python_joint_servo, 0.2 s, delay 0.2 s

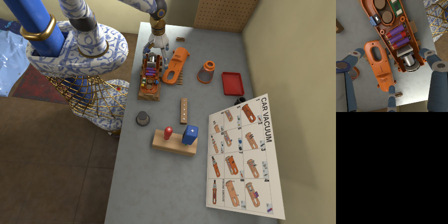R joints 78 32 82 125 -42 54 -93, 417 -71 910, 7 -2 -100, -51 86 -5, 131, tips 0 -74 146, 64 37 146, -63 36 147. Torso joints 470. Base. Camera 433 -708 1582, 6 44 -90, 100 4 8
arm.servo_j([1.365, 0.554, 1.426, 2.179, -0.729, 0.936, -1.623])
arm.gripper.move(0.131)
arm.move_thumb(0.000, -0.074, 0.146)
arm.move_index(0.064, 0.037, 0.146)
arm.move_middle(-0.063, 0.036, 0.147)
torso.move(0.470)
base.move(0.000, 0.000, 0.000)

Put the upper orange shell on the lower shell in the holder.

arm.servo_j([1.275, 0.681, 1.456, 2.127, -0.875, 0.998, -1.996])
arm.move_middle(-0.064, 0.036, 0.147)
